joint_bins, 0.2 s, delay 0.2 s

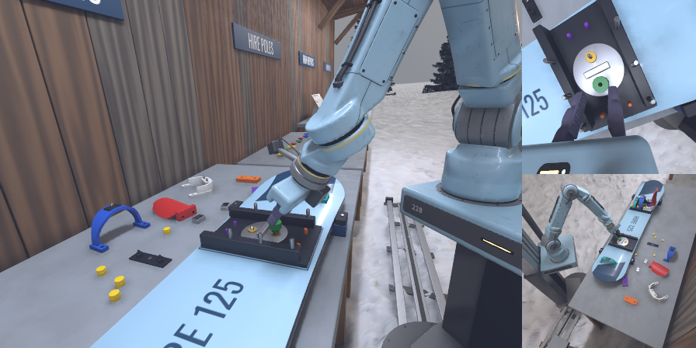R joints -20 36 -13 119 -72 28 -63, 555 -8 104, 32 -44 -84, -81 -59 0, 34. Torso joints 569. Base. Camera 715 425 325, -25 -92 -30, -96 28 -7

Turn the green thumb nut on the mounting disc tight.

161 127 154 115 184 141 61 123 129 128 128 128
